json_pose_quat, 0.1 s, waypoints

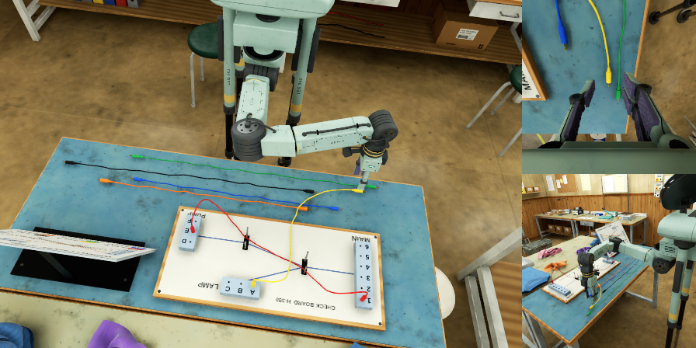R 515 373 878, 0 4 -100, -100 -1 0, 46. Base. Camera 1247 90 1860, -58 -3 -82, -14 99 5
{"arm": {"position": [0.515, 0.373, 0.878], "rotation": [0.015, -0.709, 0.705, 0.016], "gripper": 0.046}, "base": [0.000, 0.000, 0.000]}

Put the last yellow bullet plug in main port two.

{"arm": {"position": [0.517, 0.369, 0.823], "rotation": [0.039, -0.708, 0.704, 0.038], "gripper": 0.019}}
